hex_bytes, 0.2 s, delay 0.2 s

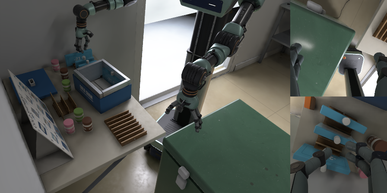R -339 794 1325, -4 100 -6, -46 -7 -89, 24, tips 0 -21 145, 12 20 147, -12 20 147. L 208 720 686, 0 100 0, -81 0 58, 126, tips 0 75 145, 12 -74 147, -12 -74 147. Base. Camera 1806, 4 66 75, 100 -7 0

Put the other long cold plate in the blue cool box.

68D77283581A7C4921CFC800800800800800800800800800800800800800800800000800800800800800800800800800800800800
